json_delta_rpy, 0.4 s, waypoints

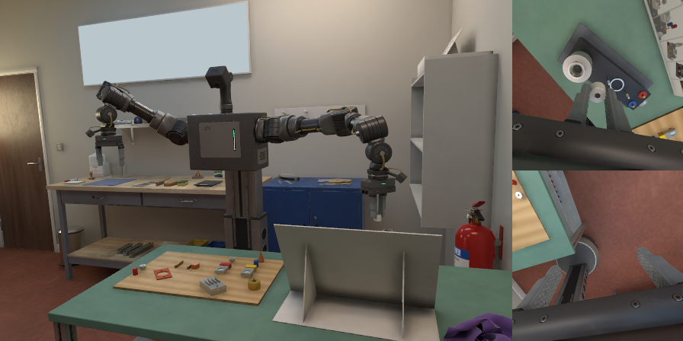R 454 -365 390, 0 0 -100, 0 -100 0, 110. L 421 738 224, 0 -1 -100, 75 -66 0, 23. Base. Camera 1714 855 557, -91 -39 -14, -39 92 -4

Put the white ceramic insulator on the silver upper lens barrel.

{"right": {"position": {"x": 0.1, "y": -0.2, "z": -0.1}}, "left": {"position": {"x": -25.5, "y": 30.1, "z": -30.5}, "rotation": {"roll": 0.3, "pitch": 0.0, "yaw": 1.2}, "grip": 0.00}}
